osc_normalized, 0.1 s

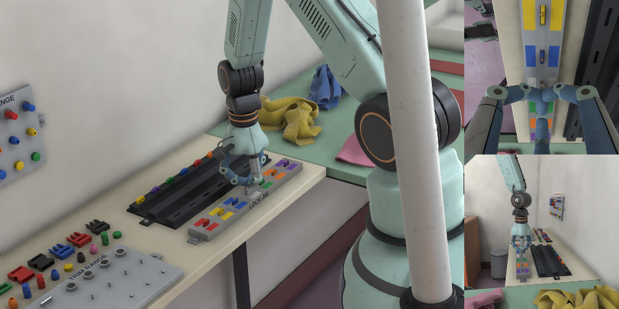R 339 -264 38, 0 0 -100, 69 -72 0, 0, tips 0 -5 131, 6 4 132, -6 4 132. Base. Camera -176 1067 855, 34 -82 -46, -94 -34 -7

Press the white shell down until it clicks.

[0.001, 0.000, -0.015, 0.000, 0.000, 0.000, 0.74, 0.000, 0.000, 0.000, 0.000, 0.000, 0.000, 0.000, 0.000, 0.000, 0.000, 0.000, 0.000]
